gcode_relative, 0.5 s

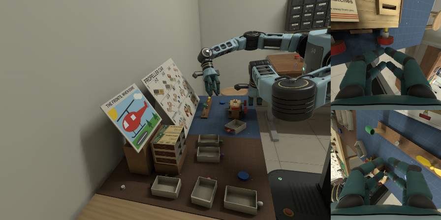R 518 -7 86, -26 58 -77, 33 -69 -64, 7, tips 19 -12 131, 19 11 131, -19 12 131, -19 -12 131. L 326 14 43, 0 -50 -87, 1 -87 50, 0, tips 19 5 131, 19 -10 131, -19 -6 131, -19 8 131. Base. Camera 405 947 450, 35 -84 -41, -94 -32 -14

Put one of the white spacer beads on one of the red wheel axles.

T1 G91 G1 X-20.5 Y10.7 Z-43.9 A-9.9 B11.6 C-8.3 S7.1
T2 G91 G1 X0.2 Y0.3 Z0.5
T2 M100 (thumb) 0.0 -3.6 -1.6
T2 M100 (index) 0.0 3.6 -2.2
T2 M100 (middle) 0.0 4.8 -2.2
T2 M100 (ring) 0.0 -4.0 -2.1
